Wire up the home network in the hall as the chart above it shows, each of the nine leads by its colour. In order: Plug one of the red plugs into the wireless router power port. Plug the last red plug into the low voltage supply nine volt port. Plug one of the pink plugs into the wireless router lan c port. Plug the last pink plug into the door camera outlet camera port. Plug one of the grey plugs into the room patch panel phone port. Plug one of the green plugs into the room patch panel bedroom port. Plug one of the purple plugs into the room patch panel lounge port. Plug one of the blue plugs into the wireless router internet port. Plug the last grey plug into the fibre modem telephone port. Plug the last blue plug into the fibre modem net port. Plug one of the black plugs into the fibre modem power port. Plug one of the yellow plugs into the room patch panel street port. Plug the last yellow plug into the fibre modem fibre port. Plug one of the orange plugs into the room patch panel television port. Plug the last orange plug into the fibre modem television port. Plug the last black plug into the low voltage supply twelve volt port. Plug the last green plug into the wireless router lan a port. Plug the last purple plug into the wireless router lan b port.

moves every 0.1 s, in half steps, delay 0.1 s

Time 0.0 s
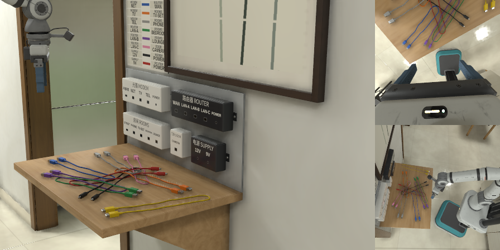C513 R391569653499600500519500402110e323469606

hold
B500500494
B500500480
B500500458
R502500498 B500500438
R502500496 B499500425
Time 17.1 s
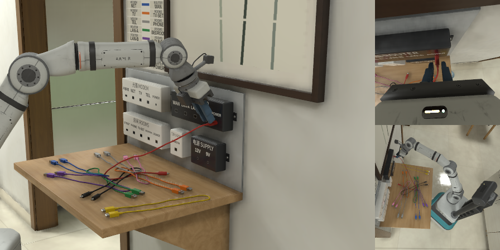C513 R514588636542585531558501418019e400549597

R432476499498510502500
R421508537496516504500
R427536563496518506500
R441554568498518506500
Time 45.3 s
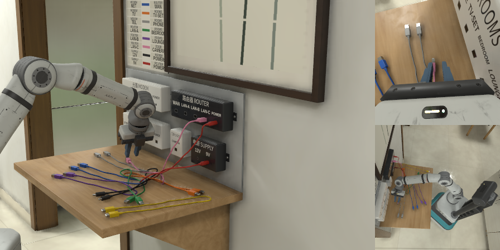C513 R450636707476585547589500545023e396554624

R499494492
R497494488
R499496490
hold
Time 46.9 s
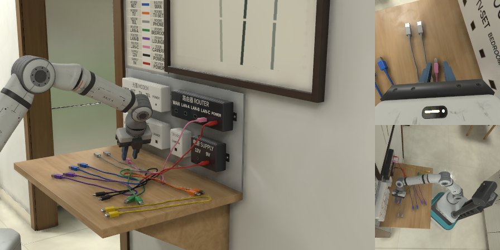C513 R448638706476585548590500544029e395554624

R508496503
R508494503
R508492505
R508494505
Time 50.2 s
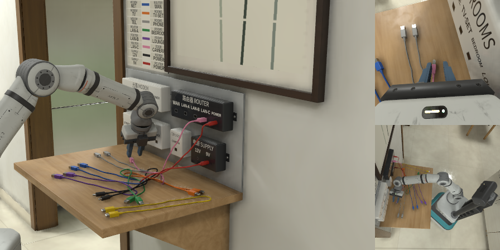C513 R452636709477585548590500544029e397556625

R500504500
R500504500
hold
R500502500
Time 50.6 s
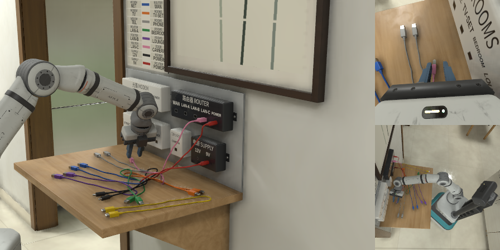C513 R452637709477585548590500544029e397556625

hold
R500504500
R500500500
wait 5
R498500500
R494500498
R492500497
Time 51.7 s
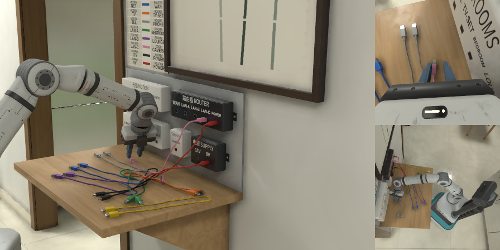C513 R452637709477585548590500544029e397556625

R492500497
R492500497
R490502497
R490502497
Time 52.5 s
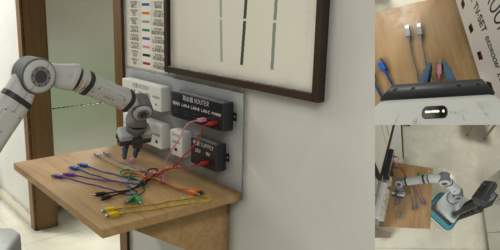C513 R448637707477585548590500544029e395554624

R492492497
R494494498
hold
hold
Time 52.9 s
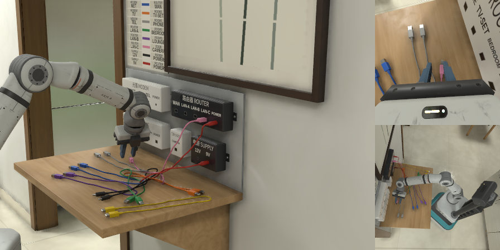C513 R446636707477585548590500544029e394553623

hold
R506496496512506505500
R510494495521512509500
R515494491527514512500
R513496493527512512500
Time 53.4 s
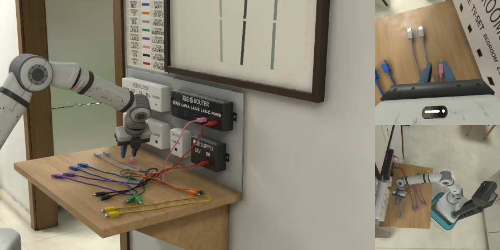C513 R448636706476580555591500541029e394552621

R511504493523510510500
R508514497518508505500
R504520500510506503500
R502518502
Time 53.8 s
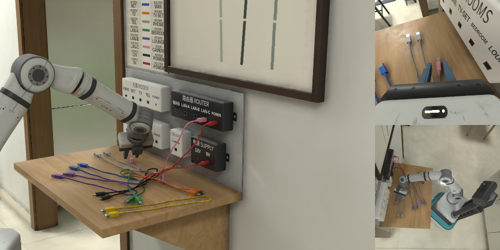C513 R450637705476568569594500533029e396552618

R500512500
hold
R500500500
hold
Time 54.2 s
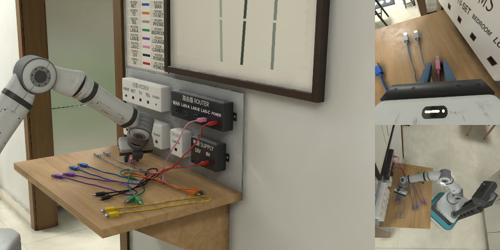C513 R450639705476567570595500532029e397553619

hold
hold
R500500500500500500471
hold
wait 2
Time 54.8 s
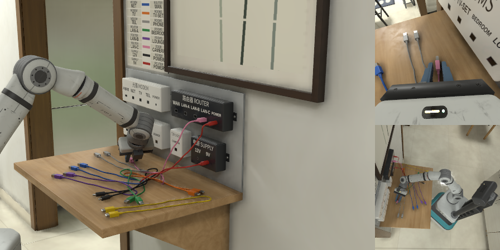C513 R450639705476567570595500532017e397553619

hold
hold
R500486498
R500464498
R500440496
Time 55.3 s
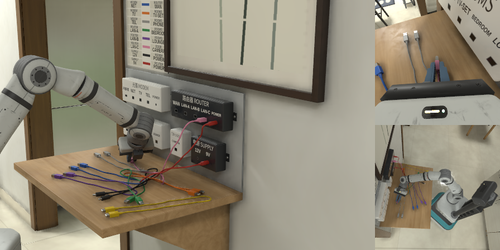C513 R450638705476567570595500532010e397553619

R503420492
R507422490496502494500
R509446489491510483500
R513472489484518473500
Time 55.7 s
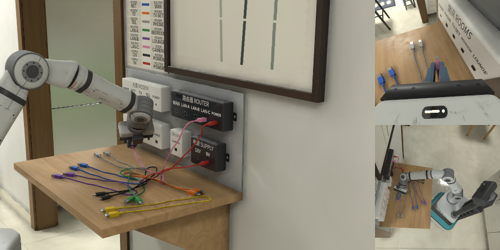C513 R451624704478568570595499532010e392549615

R515482485478524466500
R519486481475530462500
R522486475471538458500
R522486473473540458500
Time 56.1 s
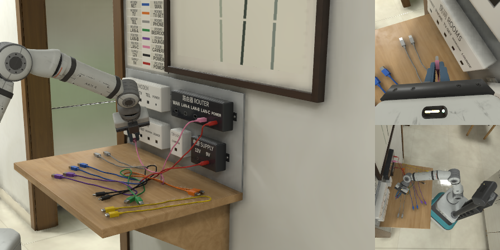C513 R454620701505580560597481518010e382542612

R522488473475538460500
R522490475476536464500
R520490473480536467500
R520492471482536467500
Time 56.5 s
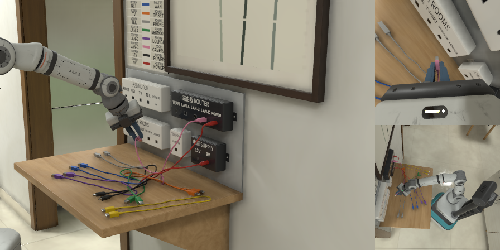C513 R459617695542582539590455498010e372539610

R520492469482538465500
R523490463483540459500
R527488460483542451500
R531488456484538443500
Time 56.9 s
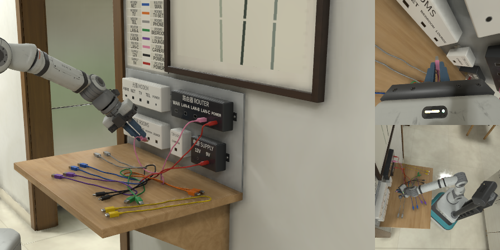C513 R463616689569571514573433483010e369539613

R531488456484532439500
R531488456482522437500
R531492464480510438500
R528500476476502446500
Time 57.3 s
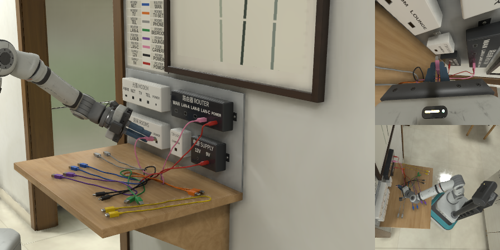C513 R469613680592537489534408480010e371542620

R525506484473496456500
R529522492478496470500
R534540498485496483500
R534546506493498491500
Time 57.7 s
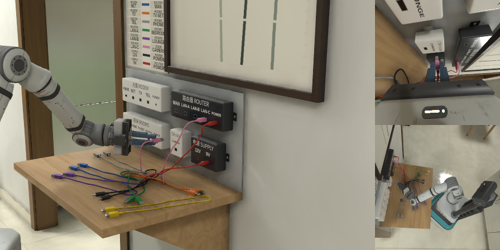C513 R475615676599504487504400497010e378548628

R528544508
R516530507
R506514502
hold
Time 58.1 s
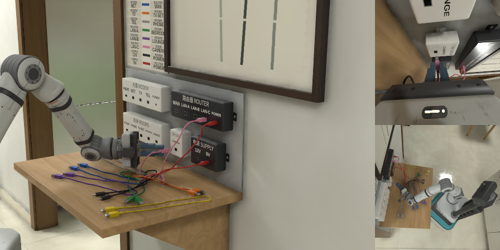C513 R480624677599500488500400500010e385554635

hold
hold
R504498502
R508498505
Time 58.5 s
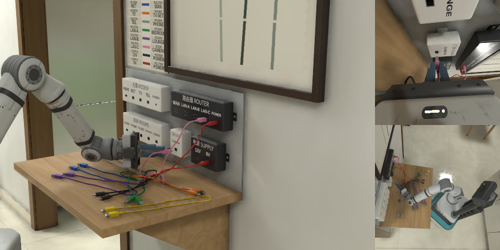C513 R481624677599500488500400500010e385554635

R510500505500500498500
R510500505
R510500507
R510500507
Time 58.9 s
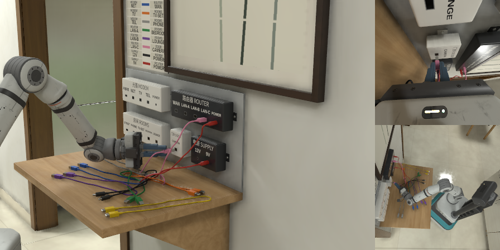C513 R483624679599499488499400500010e386555635

R510500507
R510498505
R508498505
R508500507
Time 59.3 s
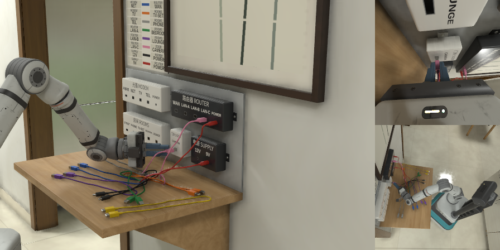C513 R484624680599499488499400500010e387556636

R510500507
R511500509
R511500509
R513500509
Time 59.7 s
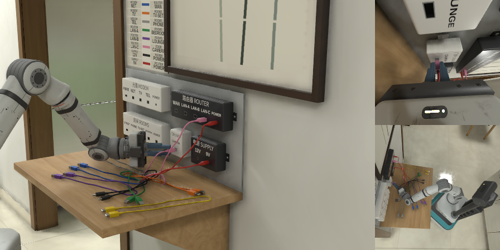C513 R485624681599499487499400500010e388557637

R517500511
R519500511
R519500513
R519498511
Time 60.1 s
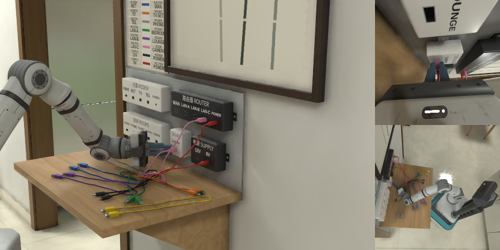C513 R487624681599499487499400500010e389558638

R523498516
R504502502500500500500
R504500502500498500500
hold
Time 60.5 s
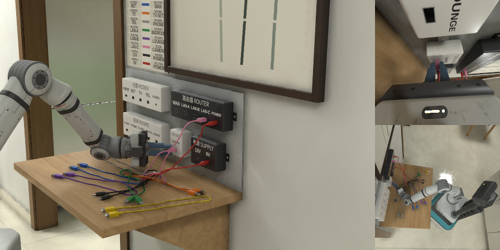C513 R487624681599499486499400500010e388558638

hold
hold
hold
R500498500500496498500
R498498498
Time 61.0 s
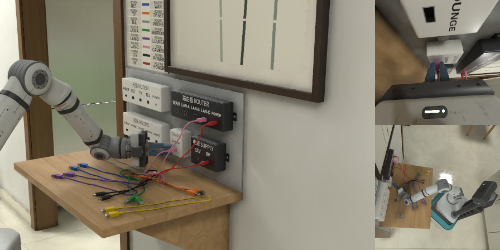C513 R487624681599499487499400500010e388558638

hold
hold
R498498498500500500512
hold
hold
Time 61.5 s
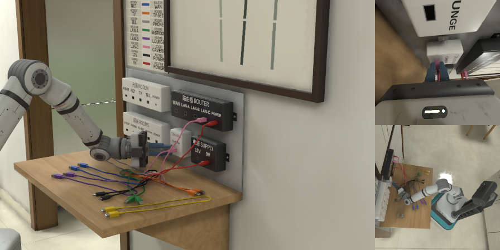C513 R487624681599499488499400500010e388557637

R498500500
hold
hold
R478500502
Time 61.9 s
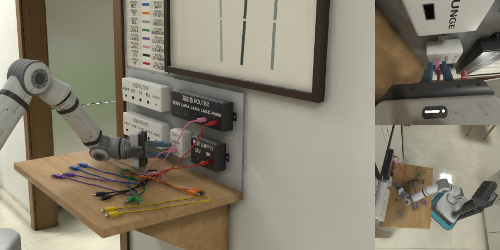C513 R486624681599499488499400500022e388557637

R456498505
R439490508
R437482508
R438472498
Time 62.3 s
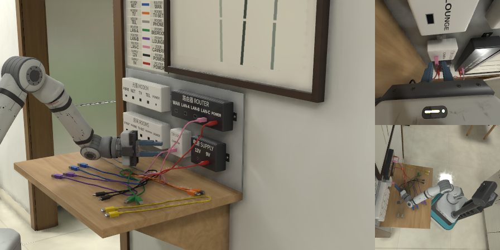C513 R477623682599499489499400500022e384555637

R443466488502500504500
R451472491511496513500
R458482501520492523500
R461494519526488534500
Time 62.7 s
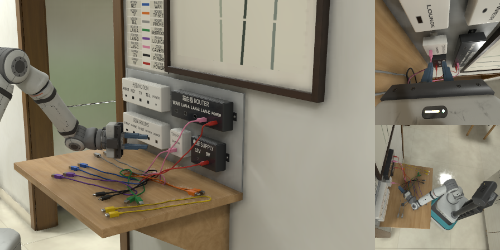C513 R466617681599505491505400495022e375548631

R461500537525486542500
R458508551521482550500
R458512561516476553500
R456512563512468557500
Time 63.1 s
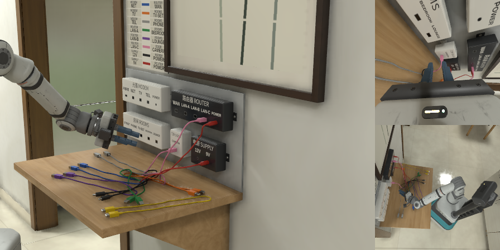C513 R457618689593536504536409481022e367542622

R456512563508464557500
R460510557505464550500
R464508550503466544500
R467506542501468540500
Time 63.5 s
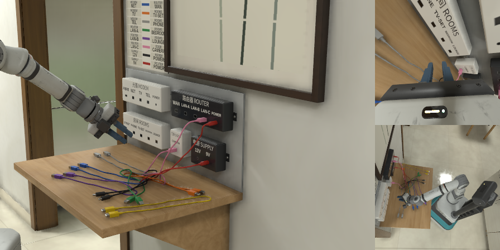C513 R448620702569567527571430491022e365539615

R467504540502468536500
R469508540502468536500
R467508540499464538500
R461508543499460542500
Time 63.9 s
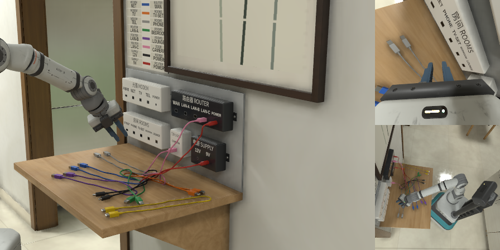C513 R442621710542582540587451508022e367539615

R455508547499456546500
R455508545499456546500
R457510539499460542500
R464512532497466538500
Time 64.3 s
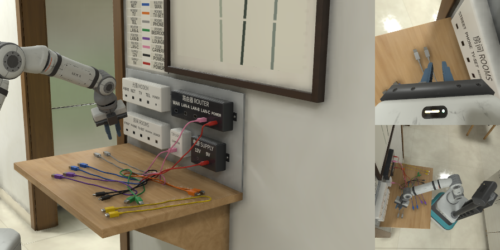C513 R433623719502589546591480535022e375544621

R470516526496472532500
R477522520496480522500
R483522515499488514500
R491514507
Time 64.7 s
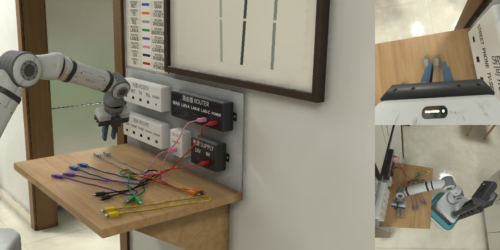C513 R427626724477588542586499551022e384551629

hold
hold
hold
R498518500
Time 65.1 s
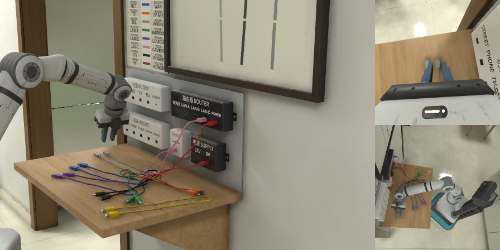C513 R427627725474587542585500552022e385552631

R496536500
R496548504
R496546504
R496540504502500500500
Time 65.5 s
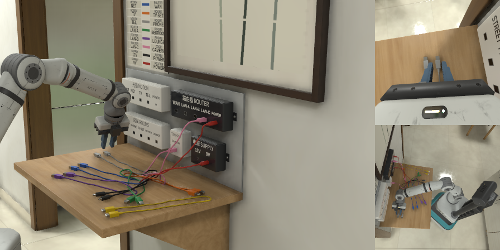C513 R426635725475587542585500552022e386553632

R498528504
R500514502
hold
hold
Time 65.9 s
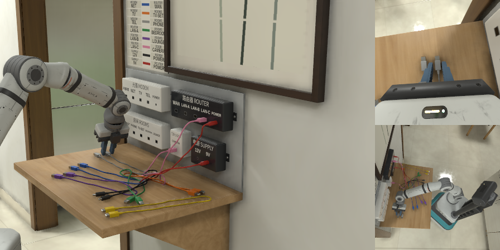C513 R426640726474587542585500552022e387554633

hold
R500500500500500500478
hold
hold
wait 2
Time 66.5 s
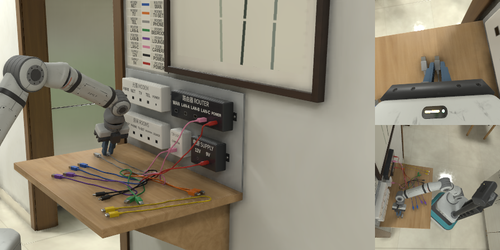C513 R426640726474587542585500552014e387554633

hold
R500488500
R500468500
R502452498500506500500
R504446496500516500500
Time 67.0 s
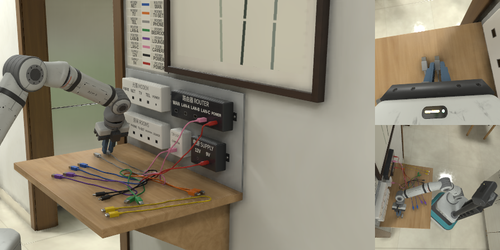C513 R426637726474587542585500552014e386554633

R506444498500528502500
R506440500500538502500
R506434500500548500500
R508428501502554500500
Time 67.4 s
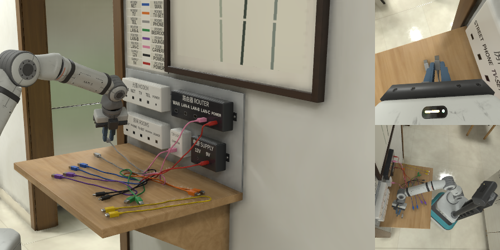C513 R427626726482587546593501536014e382549628

R508420501502560500500
R510416501502564500500
R512426501502568500500
R516454503500568500500
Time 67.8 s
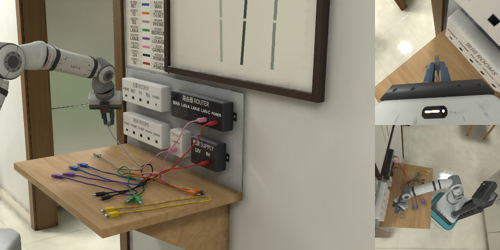C513 R429610726503586550600500495014e374543622

R518500507500568500500
R518544507502566500500
R516568507502560500500
R514570507502554500500
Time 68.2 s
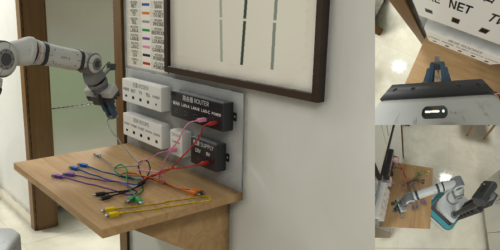C513 R432608726526586543586500449014e370542622

R515560511502548500500
R521546517502542500500
R529532522500530500500
R530520524500516500500
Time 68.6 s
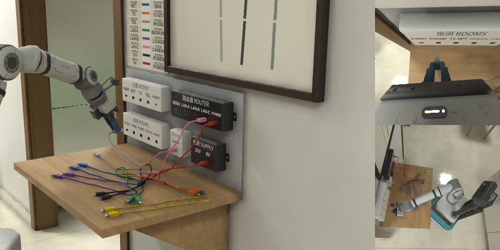C513 R436621729540586533563500422014e371546630

R525510518
R513504509
hold
hold
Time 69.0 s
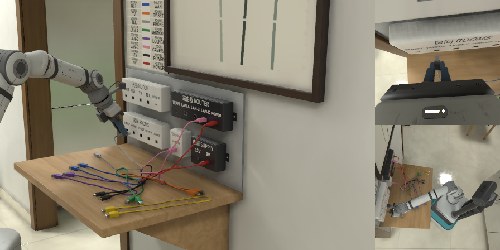C513 R441624733542586529558500418014e374550635

hold
R502498500
R506498502498500502500
R510498505498500504500
R510498507498500504500
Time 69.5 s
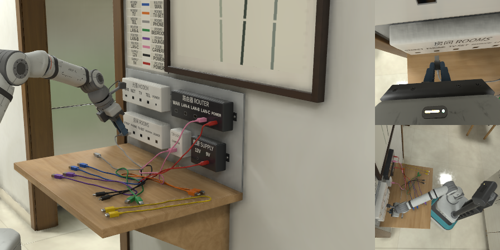C513 R441623733542586529558500418014e374551636

R510498505
R510500505
R510500507
R510500507
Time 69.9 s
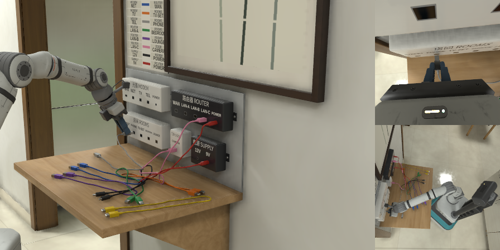C513 R443623734540587528558500418014e376552637

R510500507
R510498505
R510500507
R511500509
